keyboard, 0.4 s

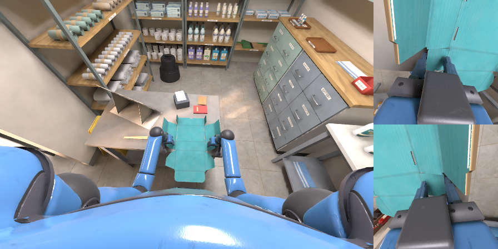R 181 835 357, -20 97 16, 98 21 -4, 44. L -122 830 370, 21 97 15, 98 -20 -4, 45. Base. Camera 856, 0 84 54, 100 0 0

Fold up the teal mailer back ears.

R> a15 r23 x1 L> d16 r18 s1 x1
